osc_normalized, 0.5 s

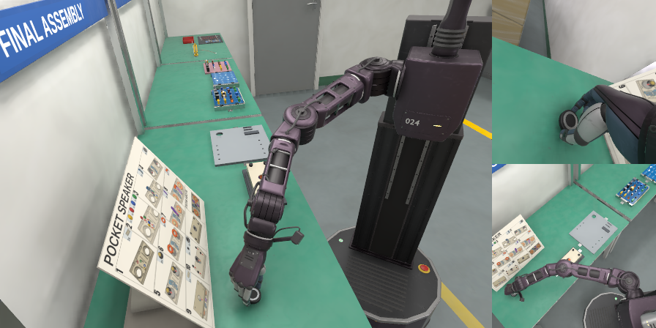R 693 -261 6, 0 0 -100, 100 -3 0, 21, tips 13 16 105, 13 63 105, 5 37 61, -8 34 55, -18 33 50. Base. Camera 1028 -58 624, -71 -43 -56, -48 87 -5

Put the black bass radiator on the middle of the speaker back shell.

[-0.134, -0.059, 0.336, 0.000, 0.000, 0.000, 0.84, 0.000, 0.008, 0.000, 0.002, -0.013, -0.001, 0.000, 0.000, -0.019, 0.000, 0.000, -0.015, 0.005, 0.000, -0.014, 0.000, 0.000, 0.000]
